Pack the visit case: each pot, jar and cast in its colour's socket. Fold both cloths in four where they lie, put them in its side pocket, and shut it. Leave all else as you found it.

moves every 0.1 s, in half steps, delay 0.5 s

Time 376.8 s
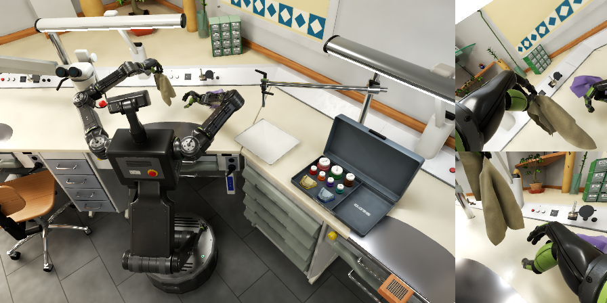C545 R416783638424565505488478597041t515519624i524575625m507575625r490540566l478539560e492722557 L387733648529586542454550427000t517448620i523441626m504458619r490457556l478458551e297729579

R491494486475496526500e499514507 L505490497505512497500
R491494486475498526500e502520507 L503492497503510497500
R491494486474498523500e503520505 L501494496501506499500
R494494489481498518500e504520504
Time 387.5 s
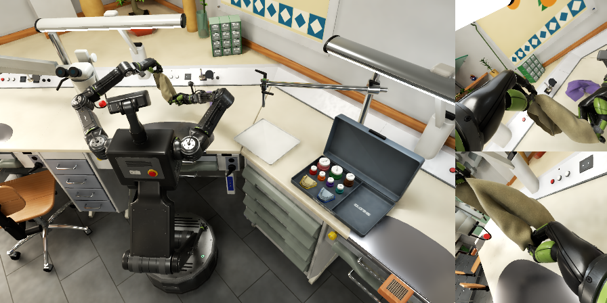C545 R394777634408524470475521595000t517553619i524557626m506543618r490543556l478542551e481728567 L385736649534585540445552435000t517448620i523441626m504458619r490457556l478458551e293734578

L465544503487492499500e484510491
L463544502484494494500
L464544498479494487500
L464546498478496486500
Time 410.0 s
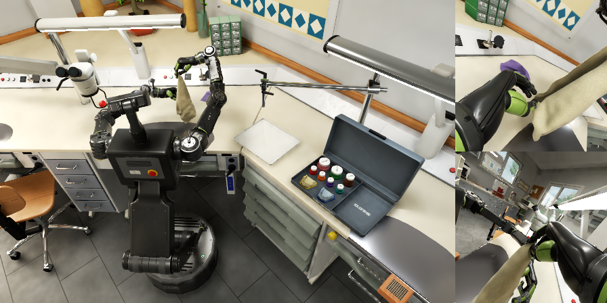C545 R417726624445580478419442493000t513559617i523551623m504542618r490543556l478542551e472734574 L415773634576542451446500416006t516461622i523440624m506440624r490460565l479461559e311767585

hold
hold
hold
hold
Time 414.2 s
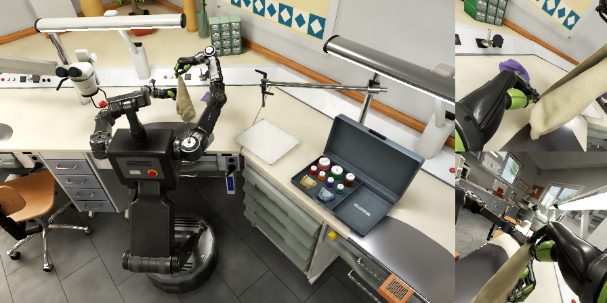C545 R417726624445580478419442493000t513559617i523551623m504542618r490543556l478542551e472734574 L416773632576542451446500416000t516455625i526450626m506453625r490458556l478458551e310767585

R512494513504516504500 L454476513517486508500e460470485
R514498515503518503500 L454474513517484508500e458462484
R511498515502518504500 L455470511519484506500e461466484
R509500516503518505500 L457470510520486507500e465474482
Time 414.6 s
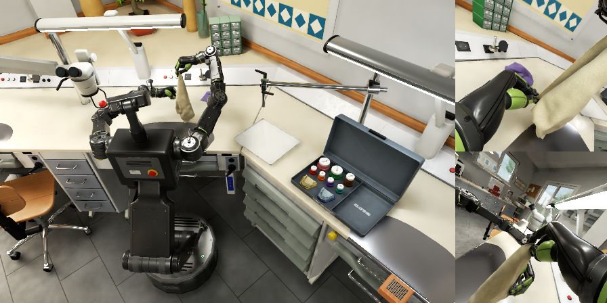C545 R419725627442580483419441499000t513559617i523551623m504542618r490543556l478542551e474734573 L409771635578548460451506413000t516455625i526450626m506453625r490457556l478458551e302764583

R508500515504516504500 L457468510519486509500m498517489e468474482
R508502515504516504500 L458468511517484508500
R504508520504518504500 L461472514515486508500
R502510528504520504500 L466472523513486509500
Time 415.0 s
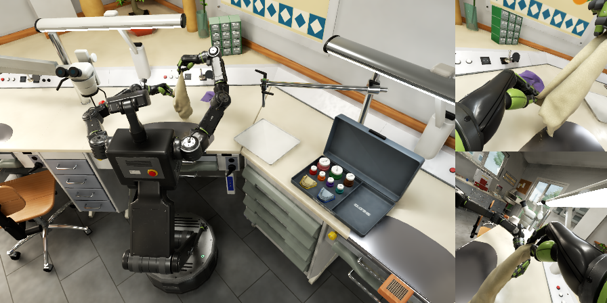C545 R421724631439579492421439507000t513559617i523551623m504542618r490543556l478542551e479736571 L399767639579556476461516409000t516455625i526450626m506453625r490457556l478458551e293757579

R502516534504522504500 L466480532510486509500
R499520537504522504500 L468482536509488511500t503462479
R498524538506522503500 L468482539508488512500
R498524538506522503500 L471480538506488511500
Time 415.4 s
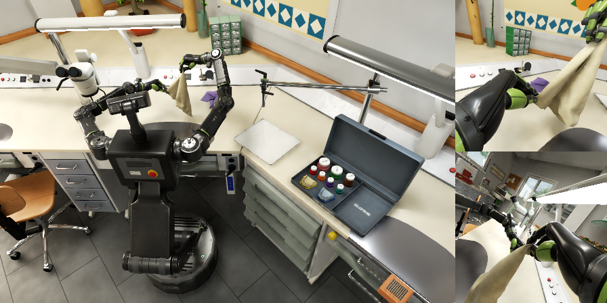C545 R423725635436577502425436515000t513559617i523551623m504542618r490543556l478542551e483740569 L390761642577563493470526408000t516455625i526450626m506453625r490457556l478458551e287751575

R498526538506524503500 L472480537506488511500
R495526539506524503500 L472478537508488512500
R494526540504522504500e500516500 L472476537508486512500
R491526540506522505500e501514501 L474478535506486511500
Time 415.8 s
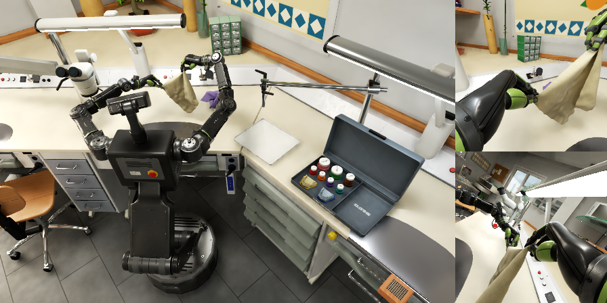C545 R422729644435574514429434525000t513559617i523551623m504542618r490543556l478542551e484744568 L383757650572569505477531408000t517455625i526450626m506453625r490457556l478458551e286747575

R489528539507524504500e497518503 L475478537508488509500
R491532540506524503500 L478482537506488511500
R488524540506522503500 L479474538508488512500
R485528540506522503500 L481478536508486512500
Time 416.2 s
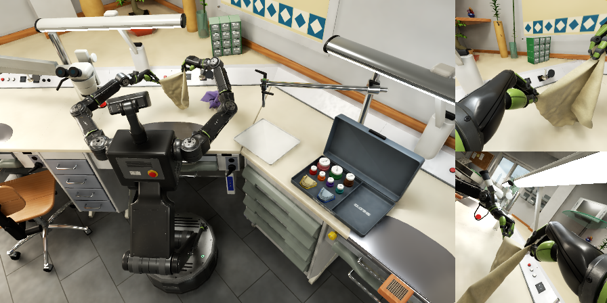C545 R422735654437572528436431534000t513559617i523552624m504542618r490543556l478542551e485748568 L376753659565574515482534408000t517454625i526450626m506453625r490457556l478458551e288743576

R486522533506520503500 L483480531508488509500
R491516522503514503500 L488486519505492507500
R496506510501508501500 L495492509
L499494501501498501500
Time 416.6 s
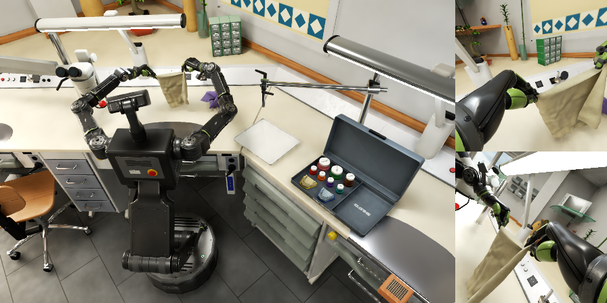C545 R419741664441569541444428541000t513559617i523552624m504542618r490543556l478542551e484752569 L371749668558578524488537408000t517454625i526450626m506454625r490457556l478458551e292739578

hold
hold
hold
hold
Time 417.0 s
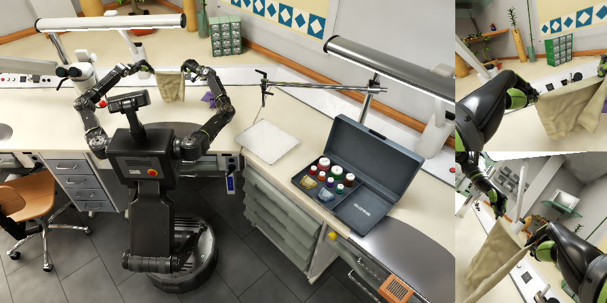C545 R417746671445567550451426545000t513560617i523552624m504542618r490543556l478542551e482754570 L368746675550581531492540409000t517454625i526450626m506454625r490457556l478458551e295737579

hold
hold
hold
hold
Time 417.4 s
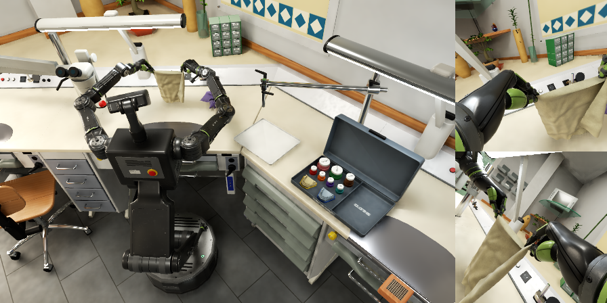C545 R417746671445567550451426546000t513560617i523552624m504542618r490543556l478542551e482754570 L368746675550581532492541409000t517454625i526450626m506454625r490457556l478458551e295736580

hold
hold
hold
hold
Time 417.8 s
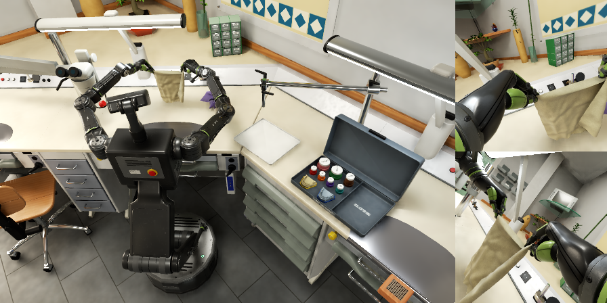C545 R417746671445567550451426546000t513560617i523552624m504542618r490543556l478542551e482754570 L368746675550581532492541409000t517454625i526450626m506454625r490457556l478458551e295736579

hold
hold
hold
hold
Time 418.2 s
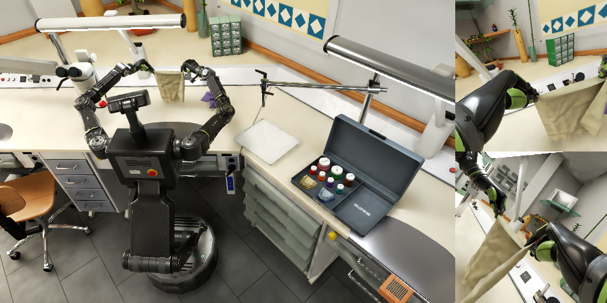C545 R417746671445567550451426546000t513560617i523552624m504542618r490543556l478542551e482754570 L368746675550581532492541409000t517454625i526450626m506454625r490457556l478458551e295736579

hold
hold
R499498486501498496500 L500496497500504503500
R497496473500492492500 L501496496499508507500
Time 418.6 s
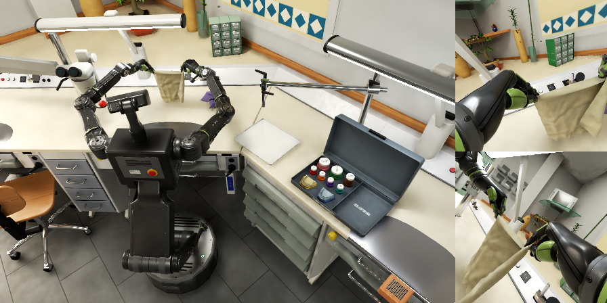C545 R417746671445567550451426546000t513560617i523552624m504542618r490543556l478542551e482754570 L368746675550581532492541409000t517454625i526450626m506454625r490457556l478458551e295736579

R495494455498486487500 L504496496499510513500
R491496441498482482500e523480486 L507496495498514517500
R489496434497480479500 L508496497498516520500
R485494433497478479500 L511496497498518520500
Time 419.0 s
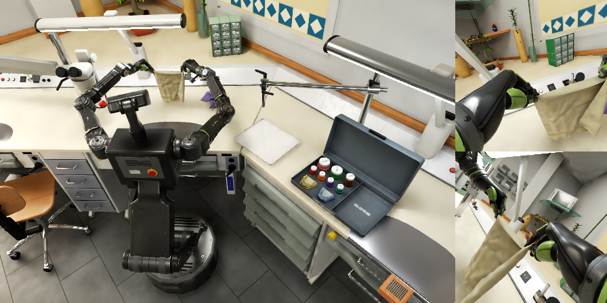C545 R417746670446567550450426545000t513560617i523552624m504542618r490543556l478542551e482754570 L368746675550581531491541409000t517454625i526450626m506454625r490457556l478458551e295736580

R481496435496478480500 L512496495498516520500
R481496437497478479500 L514496494498516520500
R478496437496478478500e503472497 L518496492498516520500t503463480
R474496439497480479500e499470501 L516496491498516520500
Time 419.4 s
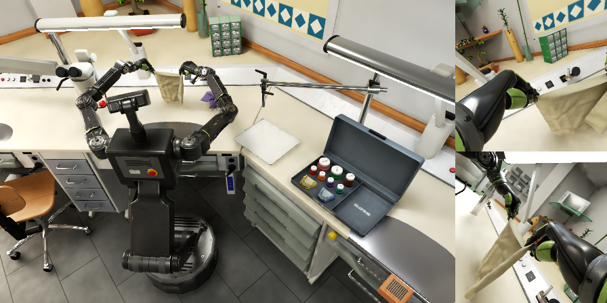C545 R415746659449574543436434539000t513560617i523552624m504542618r490543556l478542551e487750567 L369746675543587526478538410000t517454625i526449626m506453625r490457556l478458551e299735581

R470494441500480482500e497480500 L512496487498518520500
R467496444503482481500e493482505 L508498485500520518500
R460496446506482481500e492480503 L505498483500520518500
R454496446509482484500 L500496482501522520500
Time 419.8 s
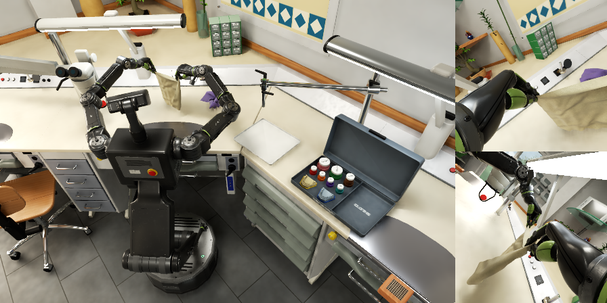C545 R411746646455583534421446529000t513560616i523552624m504542618r490543556l478542551e490746565 L371746674532593520462532413000t518454625i526449626m506453625r490457556l478458551e305732584

R453498445509484484500 L500498479501522520500
R453496447509484484500 L502496477502522518500
R450498448510484485500 L502498477502522518500
R450498450510484485500 L504500474500522518500
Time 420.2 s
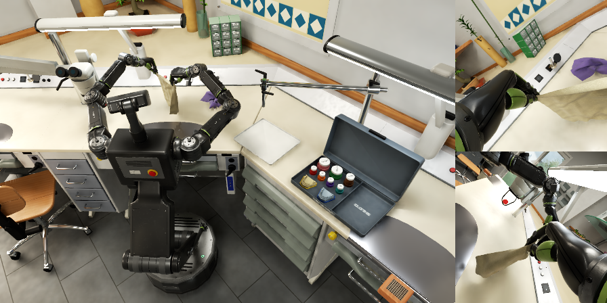C545 R404746634463588530411457517000t513560616i523552624m504542618r490543556l478542551e490741565 L373746671521597516446525420000t518453625i527449626m506454625r490457556l478458551e310730585

R449496452510484485500e478474510 L506498473500522518500
R449496452509484484500 L506498473501522520500m500502499
R449496455510484482500 L505498470502522518500
R452498457510484485500 L505498470501520517500
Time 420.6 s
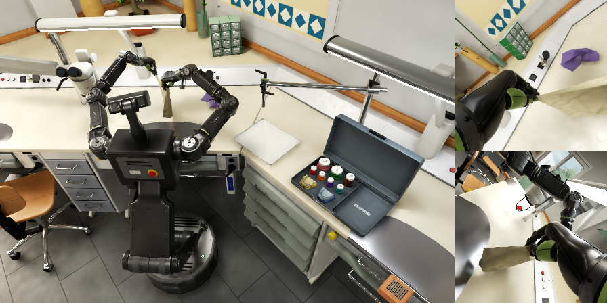C545 R395746623470590533406467503000t513560616i523551623m504542618r490543556l478542551e487737566 L373746667509599514430517430000t518452624i527448626m505460622r490457556l478458551e313729585

R464500468508488488500 L504498477501516514500t504467481
R478498480505494494500 L503498484500510508500
R491498489503496497500 L502498491499504504500
hold
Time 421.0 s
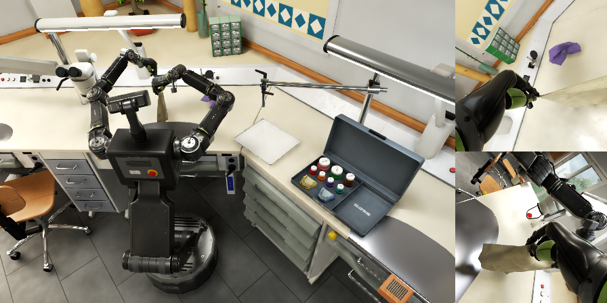C545 R384746614477590537403480490000t513560616i523551623m504542618r490543556l478542551e481731568 L374746662498599514418506443000t516451624i526448626m504467617r490457556l478458551e314727585

L503498497
hold
hold
hold
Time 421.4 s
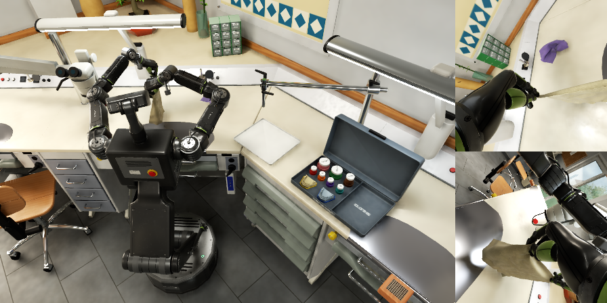C545 R379746609480590540402486483000t513560616i523551623m504542618r490543556l478542551e477729570 L374746658492599515414500450000t516450624i526448626m504467617r490457556l478458551e315726585

hold
hold
hold
hold
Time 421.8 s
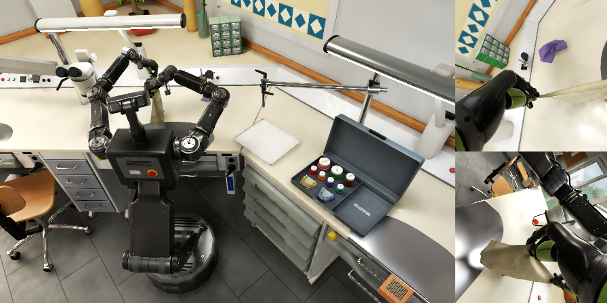C545 R379746609480590540403486483000t513560616i523551623m504542618r490543556l478542551e477729570 L374746658491599514414500450000t516450624i526448626m504467617r490457556l478458551e315726585

L500498497
hold
hold
hold
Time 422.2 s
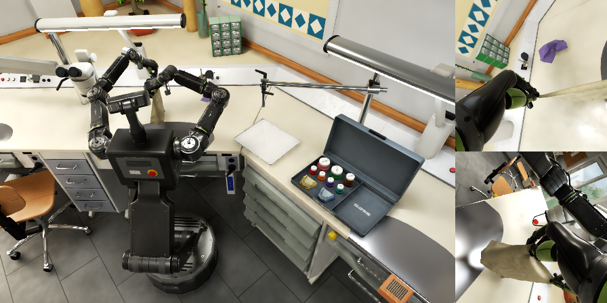C545 R379746609480590540403486483000t513560616i523551623m504542618r490543556l478542551e477729570 L374746658491599514414500450000t516450624i526448626m504467617r490457556l478458551e315726585

hold
hold
hold
hold
